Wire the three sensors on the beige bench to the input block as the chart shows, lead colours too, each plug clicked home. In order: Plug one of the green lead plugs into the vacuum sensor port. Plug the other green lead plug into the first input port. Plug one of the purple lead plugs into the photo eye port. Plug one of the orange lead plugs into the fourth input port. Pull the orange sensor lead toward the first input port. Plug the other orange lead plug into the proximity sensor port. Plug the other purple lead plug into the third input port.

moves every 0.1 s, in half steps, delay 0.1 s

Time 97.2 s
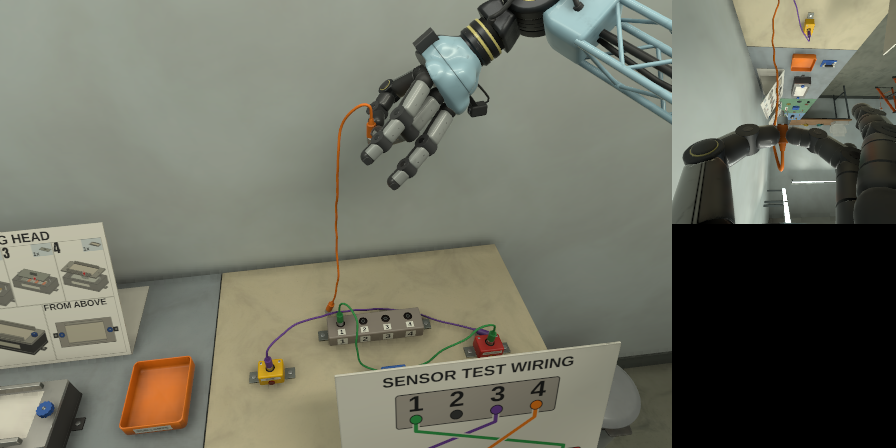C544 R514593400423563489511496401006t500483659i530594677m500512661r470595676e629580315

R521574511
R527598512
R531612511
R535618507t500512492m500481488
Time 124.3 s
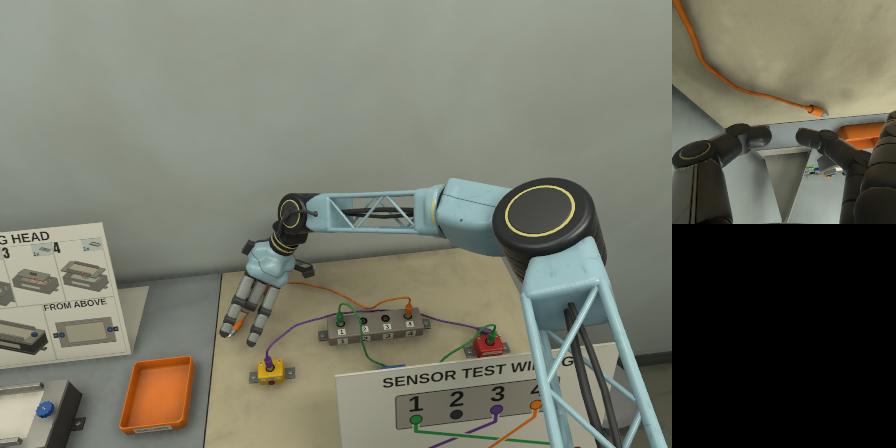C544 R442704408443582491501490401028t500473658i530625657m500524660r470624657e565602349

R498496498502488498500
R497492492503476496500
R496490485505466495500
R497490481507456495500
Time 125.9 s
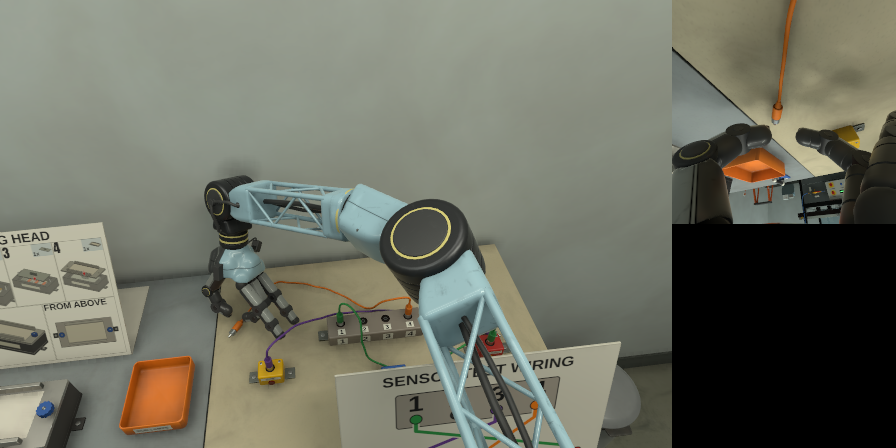C544 R439705394493592460593491463028t500473658i530625657m500524660r470624657e530610350

hold
hold
R492516499
R488532498
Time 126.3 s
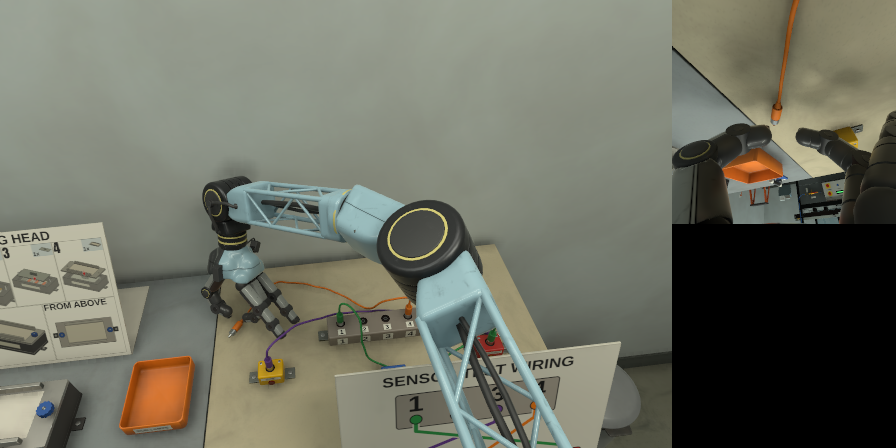C544 R439705394493592461593491464028t500473658i530625657m500524660r470624657e529610350

R490538497
R494532499
R500524500
R500518500
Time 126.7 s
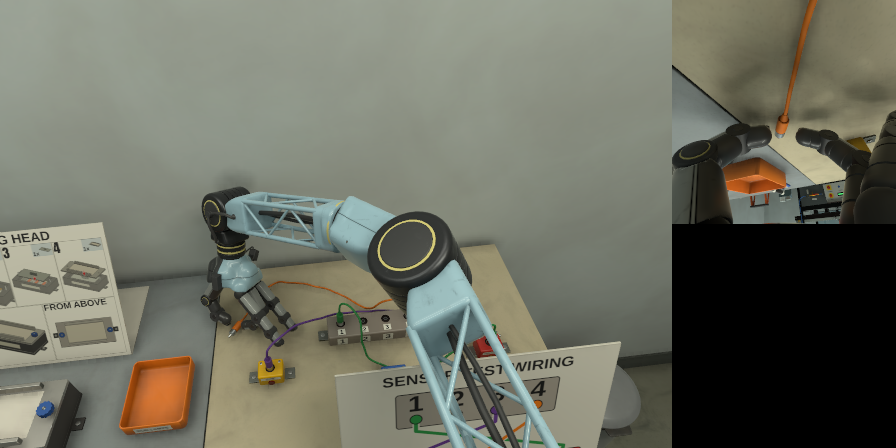C544 R437713394493592460593491464028t500473658i530625657m500524660r470624657e526615349

hold
hold
Rt500502500m500498500
Rt500505500m500495500
Rt500505500m500495500
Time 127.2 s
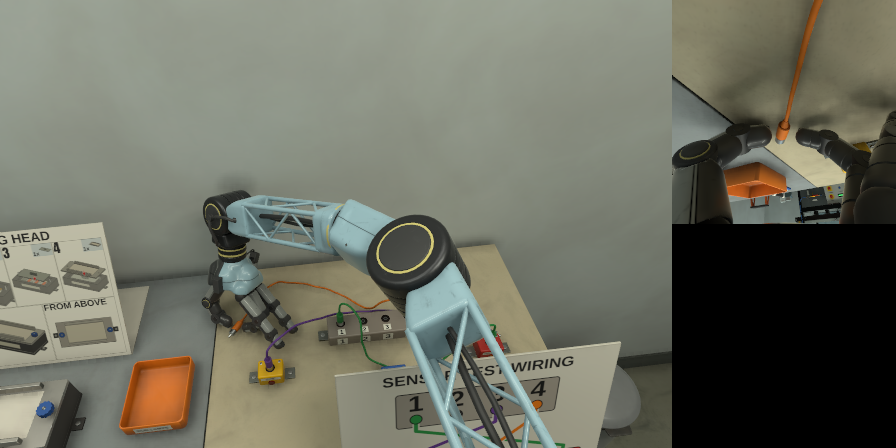C544 R437714394493592461593491464027t500473658i530625657m500524660r470624657e526616349

Rt500505500m500495500
Rm500495500
Rt500503500m500495500
Rt500503500m500495500
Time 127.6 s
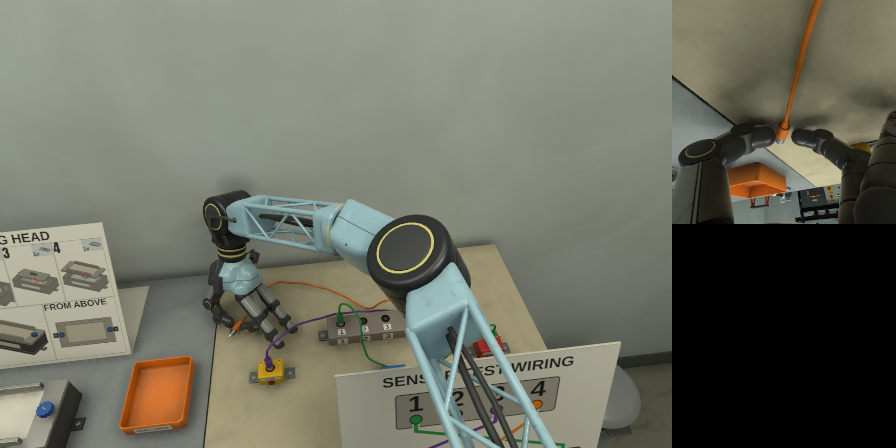C544 R437714394493592461593491464016t500478658i530625657m500518660r470624657e526616349

Rt500504500m500495500
Rt500504500m500495500
Rt500501500m500495500
Rt500503497i500499501m500494496
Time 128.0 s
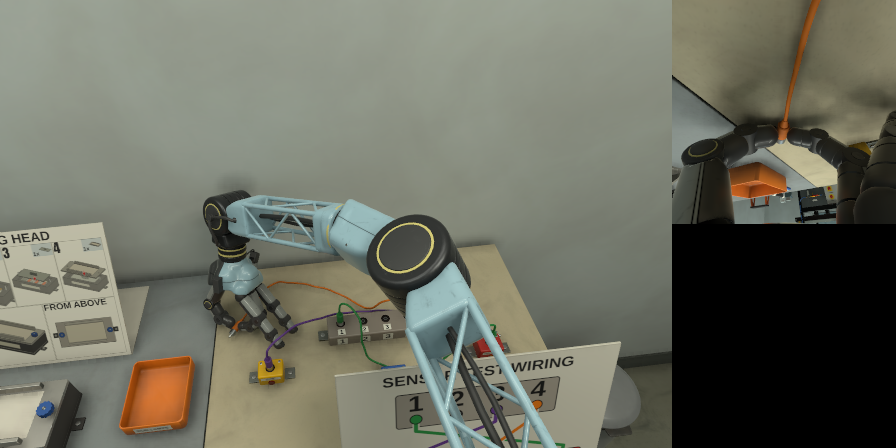C544 R437714394493592461593491464008t500481659i530625657m500513661r470624657e526616349

Rt500510493i500496503m500484489r500496503
Rt500517488i500493506m500475481r500493506
Rt500519488i500492507m500473480r500493506
Ri500492506m500473481r500492506
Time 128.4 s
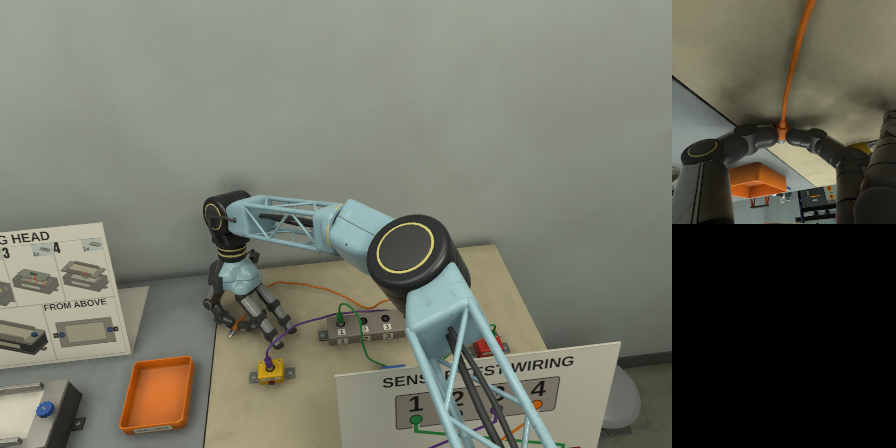C544 R437714394493592461593491464007t500481658i530621660m500512660r470621660e526616349

Rt500516491i500492506m500478486r500492506
Rt500512493i500492506m500483490r500492506
Rt500511493i500492505m500484491r500492505
R500502500t500513492i500492505m500481489r500492505
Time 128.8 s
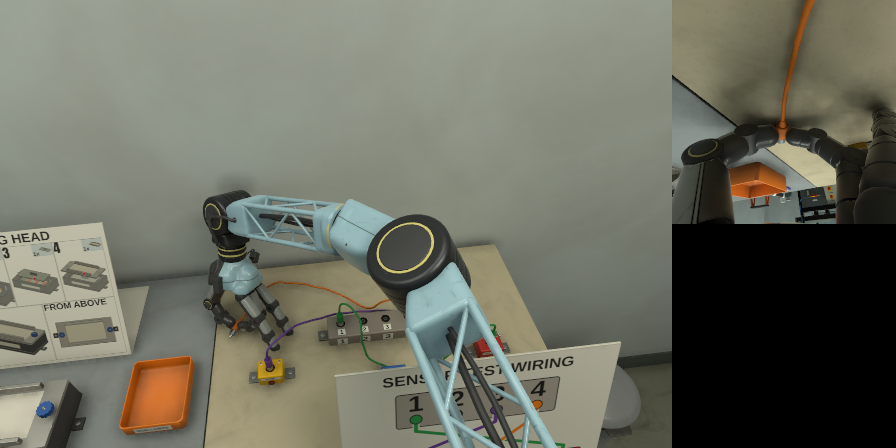C544 R437714394493592461593491464007t500482659i530614666m500512660r470612667e526616349

R500500500t500516490i500494504m500477485r500493504
R500490500503502496500t500517489i500492505m500475483r500493504
R504478503505506493500t500519487i500492505m500472480r500494503
R513456508510512485500t500520487m500471479r500495503
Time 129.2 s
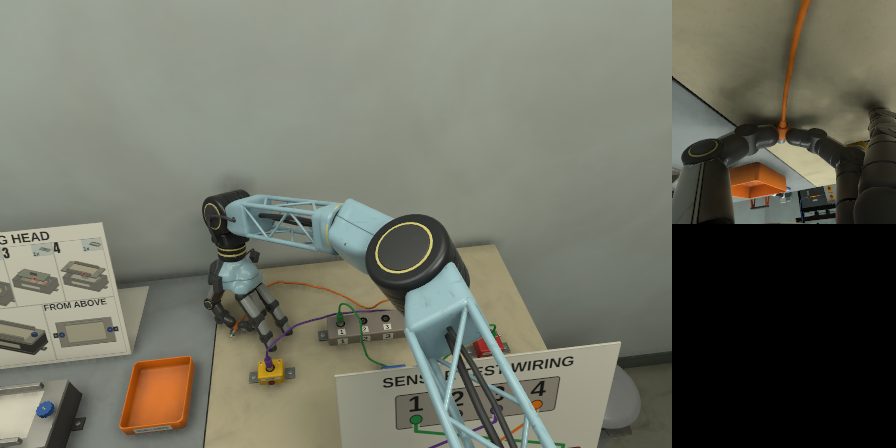C544 R438714394495592461592490463007t500482659i530609669m500512660r470604672e525615349

R528438514513518478500t500518488i500495503m500474482r500496502
R547420523516522470500t500520486i500496502m500471479r500496502
R563410527519526464500i500496502r500498501
R577408527522530459500r500498500
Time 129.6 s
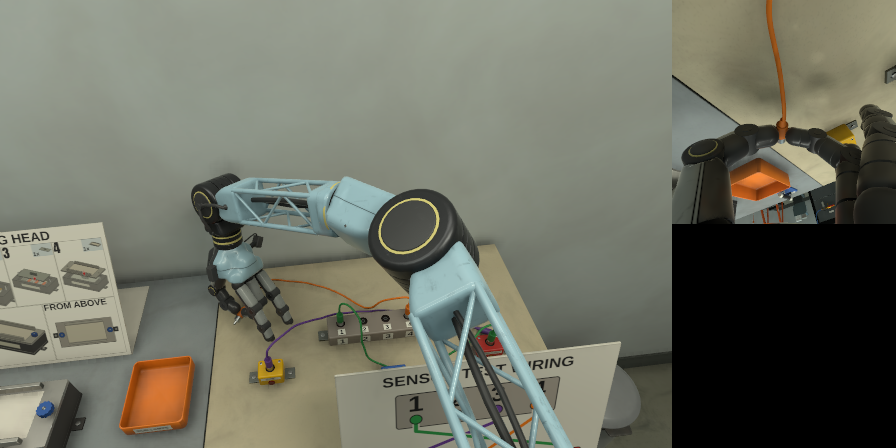C544 R443702397505595470585480451006t500482659i530602674m500512660r470598675e527602349

R588412521522532457500i500498501r500499500
R595420514521534454500
R600428508521534453500i500498501r500499500
R603434501521534453500
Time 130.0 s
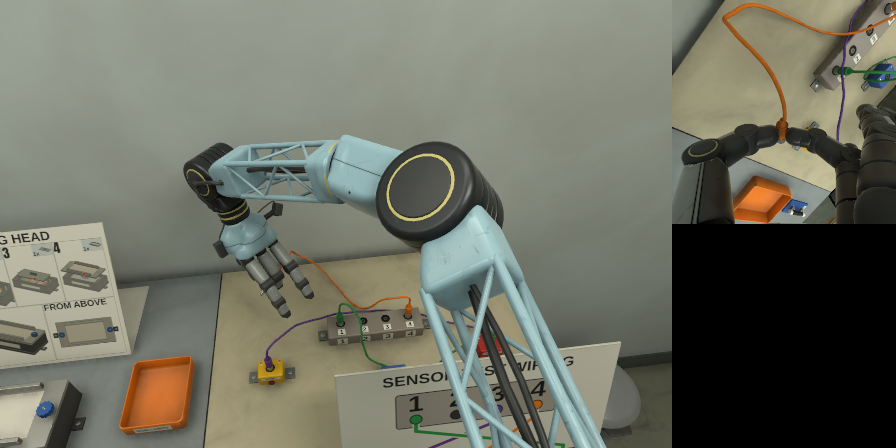C544 R461684402527595482563468429006t500482659i530599675m500512660r470596676e529583345

R606440493523536453500
R610452480521536453500e497442477
R610466463519536452500
R605480446519534454500
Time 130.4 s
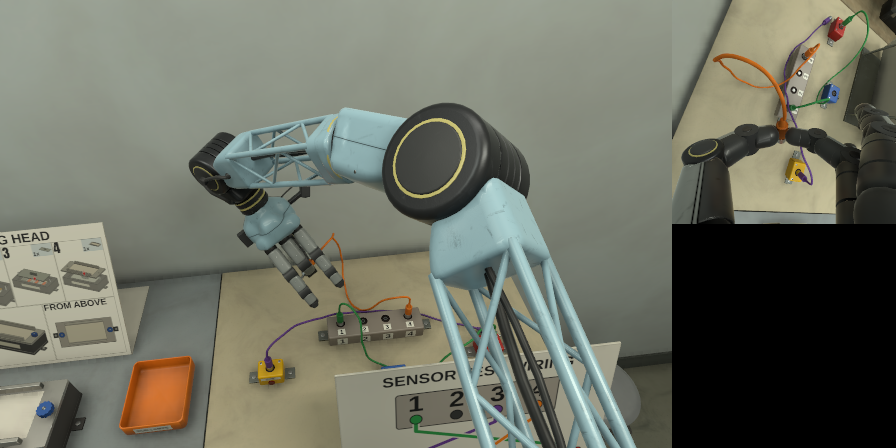C544 R484671400551585486531466411006t500482659i530598675m500512660r470595676e530568341

R602494434516532456500
R596510421516534458500
R585526415516534458500
R572544409514532458500
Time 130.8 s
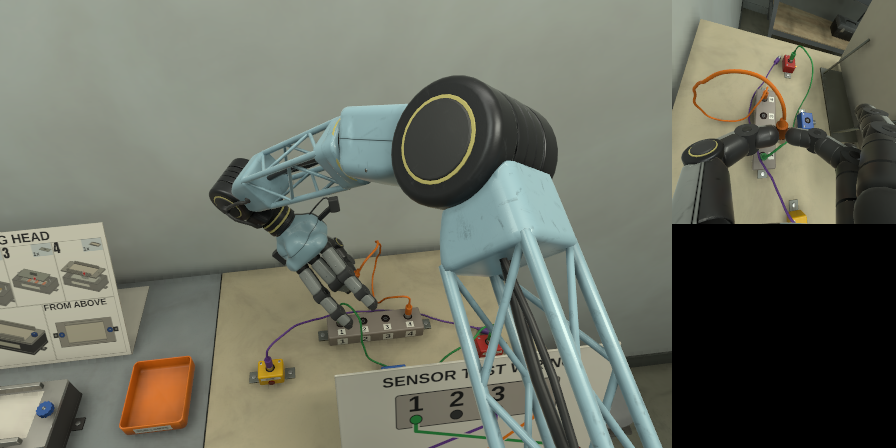C544 R506669387571568482499475403006t500482659i530598675m500512660r470595676e532560337

R558558407512530459500
R547570410511530463500
R540574419511528467500
R529566440508522471500
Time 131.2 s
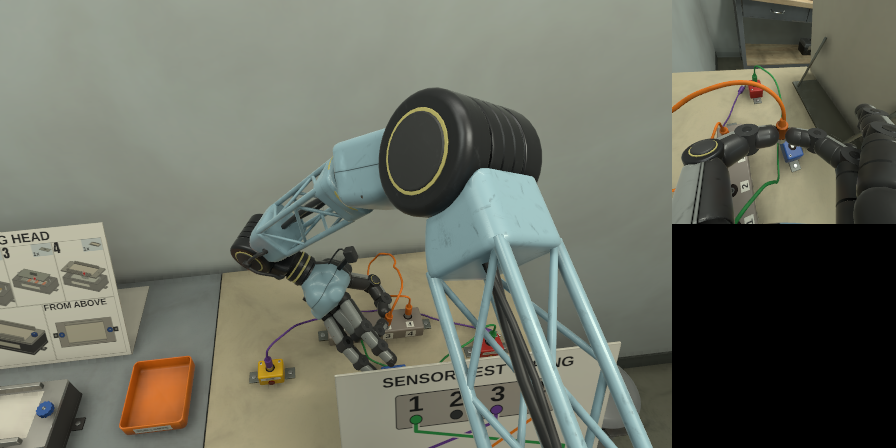C544 R520680369582550471473490404006t500482659i530598675m500512660r470595676e528564339

R518552460505518477500
R507530481
R503510494501504496500
hold
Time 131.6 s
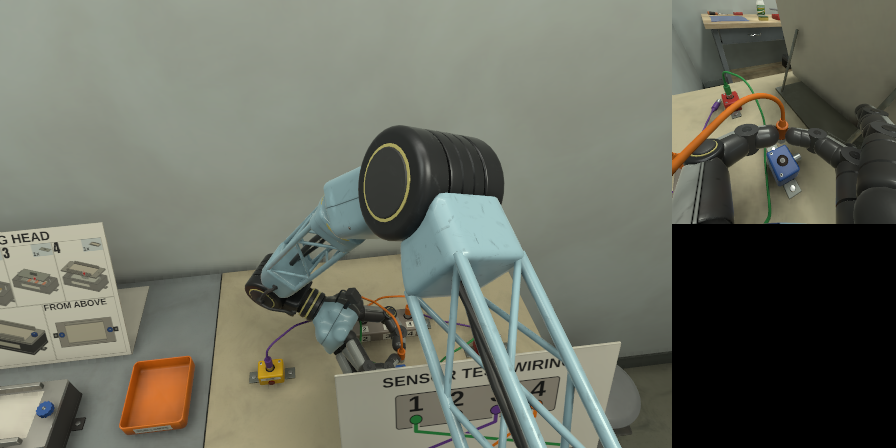C544 R524691359585538463460500408006t500482659i530598675m500512660r470595676e523574342

Rt500518488i500498501m500476484r500498501
Rt500514490i500495502m500481488r500494503
Rt500511493m500486493
Ri500498501r500498501
